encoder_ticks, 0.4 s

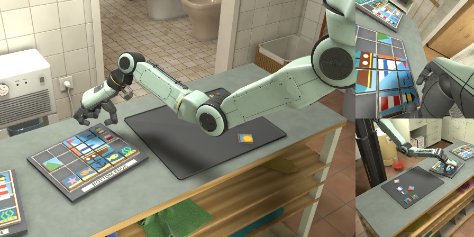R joints 9 40 62 24 -74 -46, 799 -19 42, 3 -4 -100, 81 59 0, 30, tips 22 23 128, 22 90 130, 8 53 89, -14 48 80. Torso joints 625. Base. Camera -22 860 891, 41 -71 -57, -85 -52 4
2148,2505,2759,2322,1201,1521,30,22,23,128,22,90,130,8,53,89,-14,48,80,625,0,0,2048

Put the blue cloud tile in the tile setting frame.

2122,2469,2833,2209,1228,1758,30,22,22,128,22,90,130,8,53,89,-14,48,80,625,0,0,2048
